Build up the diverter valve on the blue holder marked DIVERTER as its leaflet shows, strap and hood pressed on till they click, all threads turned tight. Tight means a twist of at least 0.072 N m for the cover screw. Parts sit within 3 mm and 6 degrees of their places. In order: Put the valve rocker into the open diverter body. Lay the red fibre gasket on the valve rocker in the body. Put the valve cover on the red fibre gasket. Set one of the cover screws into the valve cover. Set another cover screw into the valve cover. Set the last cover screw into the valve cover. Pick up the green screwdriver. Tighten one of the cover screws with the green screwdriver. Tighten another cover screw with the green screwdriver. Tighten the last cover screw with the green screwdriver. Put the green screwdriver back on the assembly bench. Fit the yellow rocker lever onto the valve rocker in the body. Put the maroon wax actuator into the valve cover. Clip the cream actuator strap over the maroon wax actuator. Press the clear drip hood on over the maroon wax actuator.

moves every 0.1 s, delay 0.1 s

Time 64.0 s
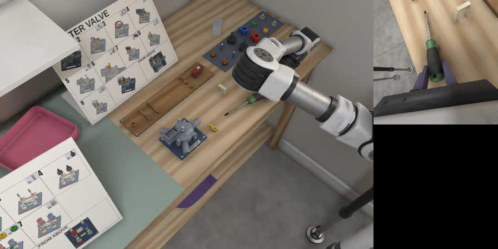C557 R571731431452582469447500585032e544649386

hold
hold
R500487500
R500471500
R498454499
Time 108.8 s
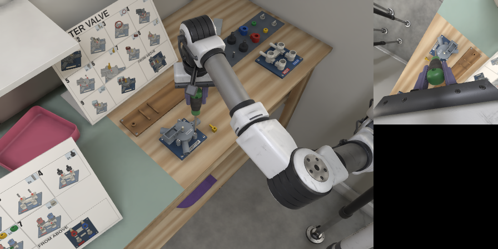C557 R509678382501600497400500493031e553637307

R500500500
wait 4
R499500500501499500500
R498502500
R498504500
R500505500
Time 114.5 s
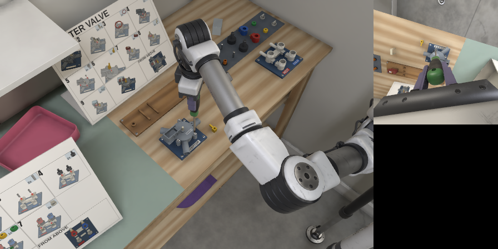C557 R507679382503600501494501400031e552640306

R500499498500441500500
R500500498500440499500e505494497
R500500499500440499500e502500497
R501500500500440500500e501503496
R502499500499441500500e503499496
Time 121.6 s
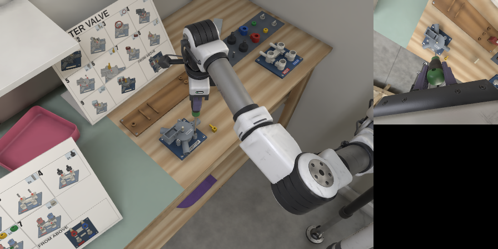C557 R509678382498600500474500597031e554636305

R499499501500444500500
R499500501500464500500e500497503
hold
R501500500
hold
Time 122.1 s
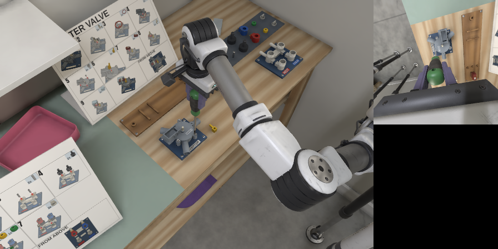C557 R509678382499600499429500570031e554635306

R500500500500500500500
R500500500
R500502500
R501504499
R501506499
R501506499
R500504500500513500500
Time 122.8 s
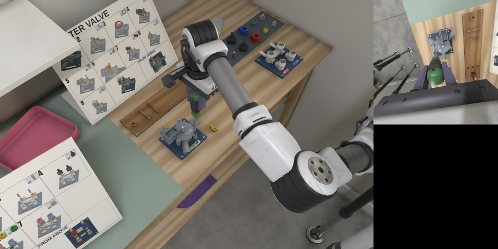C557 R509680382498600499429500570031e554636306

R500504500500536499500
R500504500500553499500
R500504499500559500500
R499504499501560500500
R499504499501561500500e497513496
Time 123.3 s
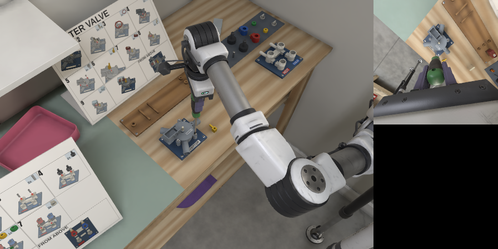C557 R509680382498600500496499600031e551644304

R498504499500561500500e499507497
R498504499501561500500e500505497
R498505499501560500500e500503498
R498505500501560501500e499505499
R498505500501561501500e500501500
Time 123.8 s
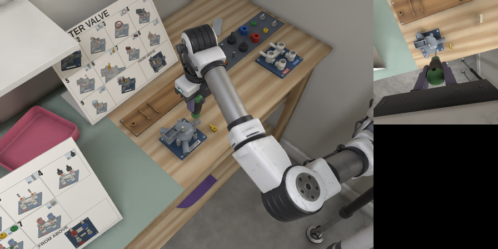C557 R509680381500600503586498551031e551646304

R497505500500561501500e498504501
R497505500501560501500e499500501
R497505501501560501500e498503501
R497505501501561501500e499500502
R497505502501561501500e499500502
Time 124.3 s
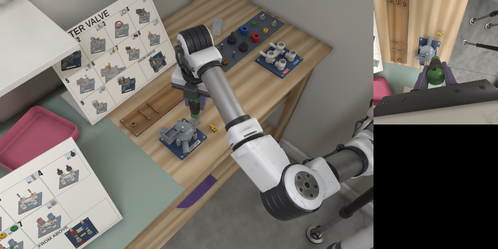C557 R508680381503600503585499448031e550645305

R498505502501561501500e498502502
R498505502501561501500e499499502
R498505502501560501500e498503502
R499505502501560501500e500498501
R499505502501561501500e499501501
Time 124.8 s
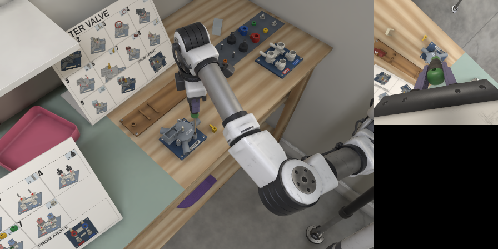C557 R508680381504600500494500400031e549644307

R499505502502561501500e497508500
R499502502501548500500
R499497502501525500500
R499495501501494501500
R500495500501465501500
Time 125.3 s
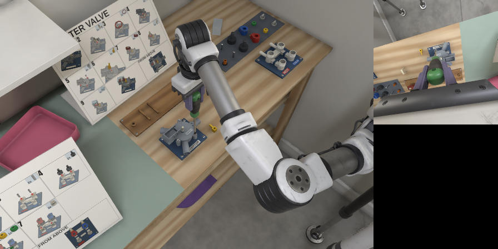C557 R507679382504600498428501431031e548646308

R500498498500447501500
R499500498500441500500
R500500498500440500500
R500499498500440500500
R501499499500440500500
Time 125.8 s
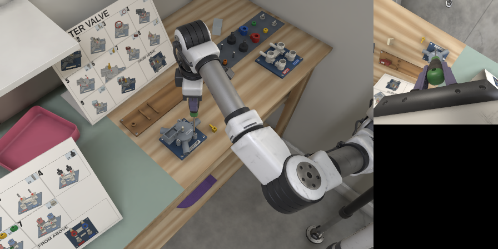C557 R507679382503600501515501401031e553639306

R501500499500440499500e506491497
R501500498500440499500e503499496
R501500499500441500500e502500497
R501500500500441500500e502500497
R502499500500440500500e501502497
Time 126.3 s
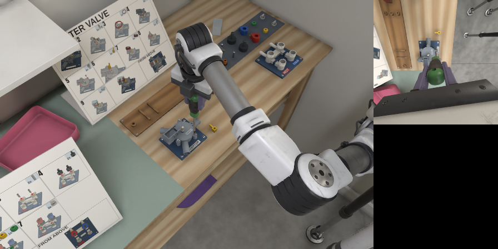C557 R508679381502600503594500467031e555636304

R502500500500440500500e501500498
R501500500499440500500e499503499
R501500500499440500500
R501500501500440500500e499501501
R501499501500440500500e499501501
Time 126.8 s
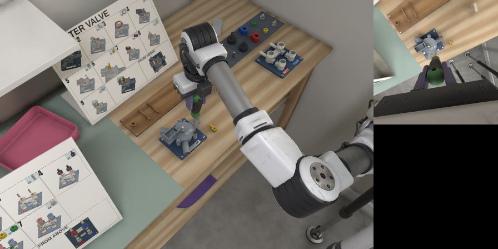C557 R509679381499600502573499568031e555636304

R501500502500440499500e497503502
R501500501500440500500e500496503
R500500501499440500500e499499503
R500499501499440500500e497501504
R499500502500440500500e497501504
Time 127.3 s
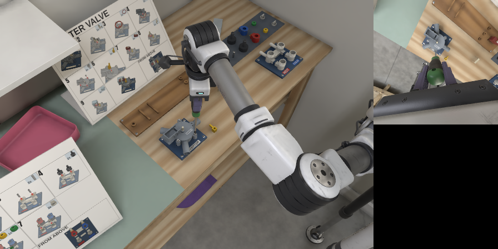C557 R509679382498600500474500597031e554636305

R499500501500453500500e496505502
R500500500500476500500
hold
hold
hold
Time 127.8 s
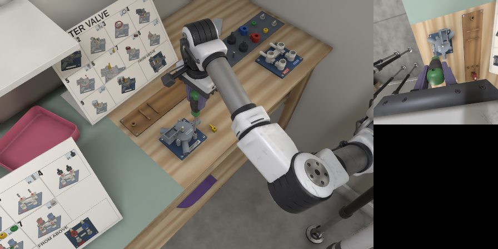C557 R509679382499600499429500570031e553637306

R500502500
R501504501
R501505501
R500505500500503500500
R500504500501523499500
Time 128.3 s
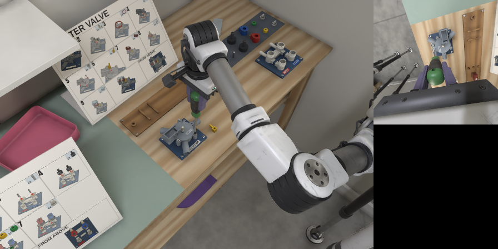C557 R509680382498600498430500571031e553638306

R500504500501546499500
R500504500500558500500
R500504499501561500500
R499504498501561500500e499510495
R498504499501561500500e499508497
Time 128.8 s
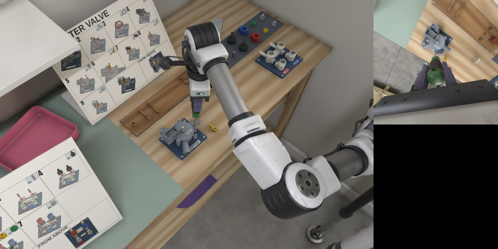C557 R509680381498600501518499598031e551645304

R498504499501560500500e501503497
R498504499500560500500e500504498
R498504499501561500500e500503498
R498504500501561501500e500502499
R498504500501561501500e499503500
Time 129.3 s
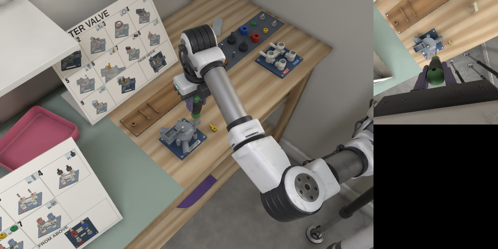C557 R509680381500600503595499531031e551646304

R497504500501560501500e500500500
R497504501501560501500e498502502
R497504501501561501500e500498501
R497504501501561501500e498502502
R497504501501561501500e500498501
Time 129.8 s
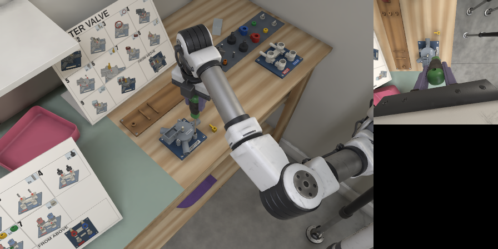C557 R508680381503600502572499430031e550645305

R498504502501561501500e498501503
R498504502501560501500e499499502
R499504502501560501500e499500502
R499504502501561501500e497506501
R499504503501561501500e496510501
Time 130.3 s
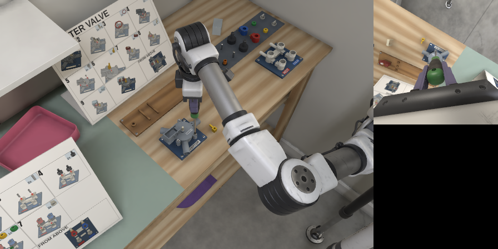C557 R508680382504600499472500404031e549645307

R499503502501557500500e500500500
R499499501501537500500
R499495501501511501500
R499494500501479501500
R500496499501454501500e508484497
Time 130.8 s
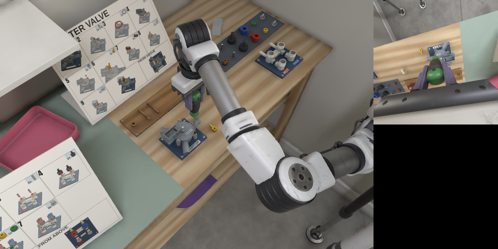C557 R507679382503600499436501423031e549644307

R500499498500442500500e508485497
R500500498500440500500
R500500499500440499500
R500499498500440499500e507489498
R501499498500440500500e503498497
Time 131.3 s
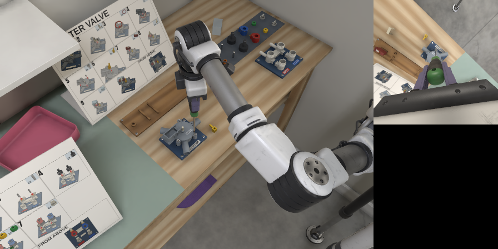C557 R507678381503600502537500407031e554636306

R501500499500441500500e503500495
R501500500500441500500e501501497
R502500499499440499500e503498497
R502500499499440499500e502500497
R501500499500440500500e501502497
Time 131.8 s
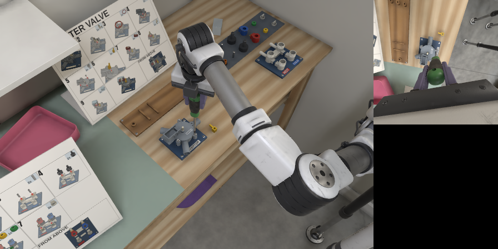C557 R508678381501600503599499488031e555636304

R501500500500440500500e501501498
R502500501500440500500e499503499
R502499501499440500500e501497501
R501500501499440500500e499500502
R501500501500440500500e499498503
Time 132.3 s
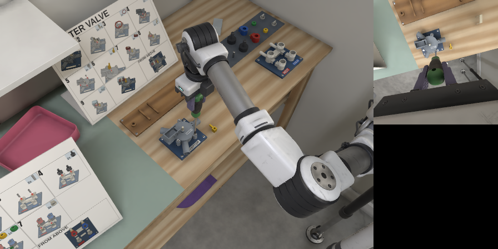C557 R509678381498600502557499582031e555636304

R501500502500440500500e497502502
R500499501500440500500e499497503
R500500501500440500500e498499504
R500500501499440500500e497501504
R499500501499444500500
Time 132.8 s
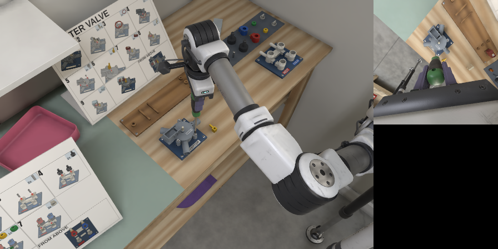C557 R509679382498600499454500589031e554636305

R499499501500464500500
hold
hold
R500500500500500500500
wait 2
R500503500
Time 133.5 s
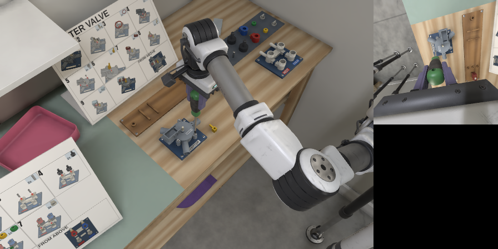C557 R509678382499600499428500570031e555634306

R500505500
R501506500
R501505500500504500500
R500504500500524500500
R500504500500546499500e492522496
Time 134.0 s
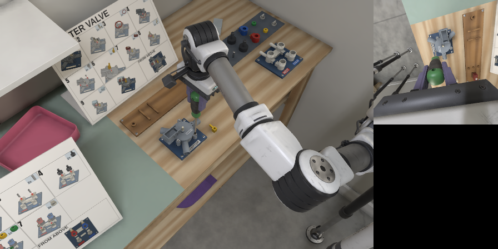C557 R509680382498600499432499574031e554636305

R499504500500558499500e491525496
R499504499501560499500
R499504499501560500500
R499504499501560500500e499511495
R499504499501561500500e500507496
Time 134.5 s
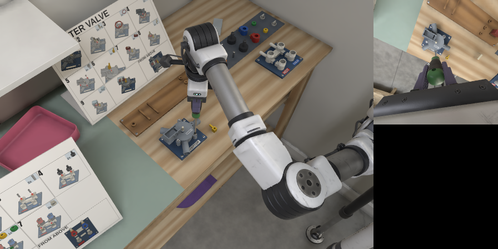C557 R509680381498600501528500596031e551645304

R498504499501561500500e502502496
R498504499501561500500e501502498
R498505499501561500500e500504498
R498505500501560501500e500501499
R497505500501560501500e498503501
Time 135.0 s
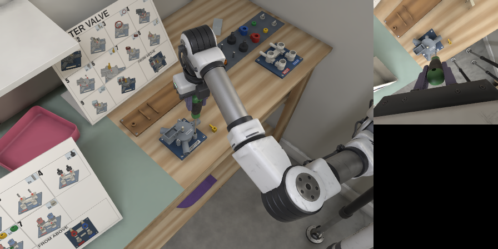C557 R509680381501600503598499520031e551645304

R497505501500561501500e499500502
R497505501500561501500e497505502
R497505501501561501500e499499502
R497505501501561501500e499501501
R498505502501560501500e499500502
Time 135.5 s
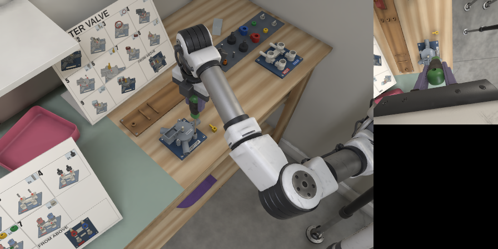C557 R508680381504600502564499423031e550645305

R498505502501560501500e499500502
R498505502501561501500e498502502
R499505502501561501500e500498501
R499505502501561501500e499502500
R499504502502557501500e497508500
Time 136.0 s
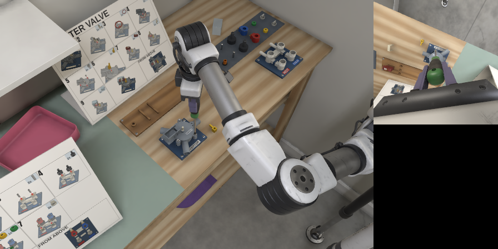C557 R508680382504600499462500407031e549644307

R499500502501537500500e497508500
R499496501501511501500
R499495500501479501500
R499495499501454501500
R499498498500443501500
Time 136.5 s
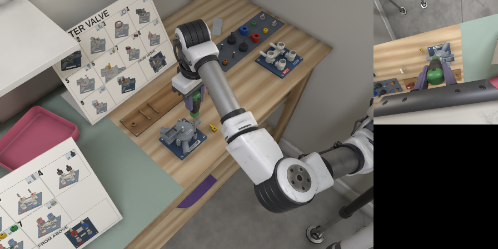C557 R507679382503600499444501417031e550644307

R500500498500441500500
R500500499500440500500
R501500499500440500500
R501499498500440500500e508488497
R501500498500440499500e504498496
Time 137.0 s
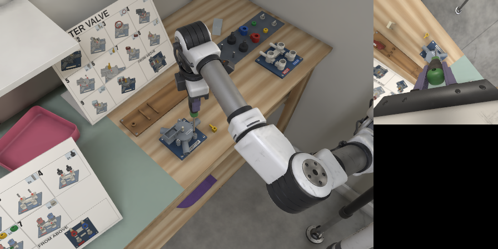C557 R508679381503600502546500411031e554636305

R501500499500440499500e503499497
R501500500500440500500e501501497
R502499500499440500500e501502497
R502499500500440500500e501501497
R502500500500441500500e500503498
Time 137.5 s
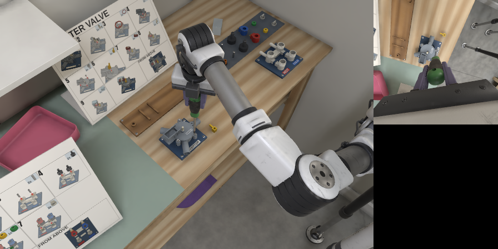C557 R508679381501600503600499499031e555637304

R501500500500441500500e501499499
R501500501500440500500e500500501
R501499501499440500500e500497502
R502500501499440500500e497503502
R501500501500440500500
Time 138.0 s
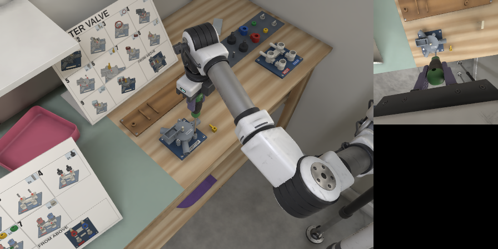C557 R509679381498600502548499588031e555637304

R500500501500440500500e500497503
R500499501500440500500e496502504
R500500502500440500500e497502503
R499500501500444500500e496503504
R499500501500464500500
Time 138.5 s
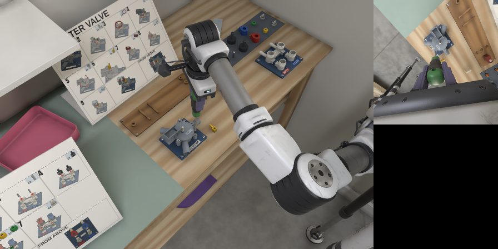C557 R509679382498600499445499584031e554637305

R500500501500486499500
hold
R500499500500500500500
R500500499
R499502499
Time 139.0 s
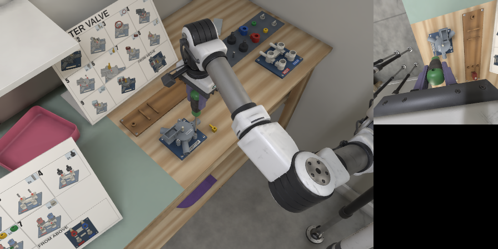C557 R509679382499600499429500570031e553637306

R499505499
R499506500
R500506500500504500500
R500505500500524500500
R500505500500546500500
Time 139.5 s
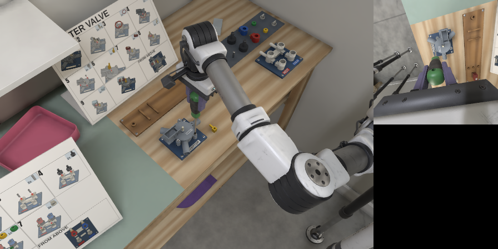C557 R509680382499600499432500574031e553639305

R500505500500558500500e493524495
R500505499501560500500
R499505499501560500500e498513495
R499505499501558500500e501504496
R499505499500545500500
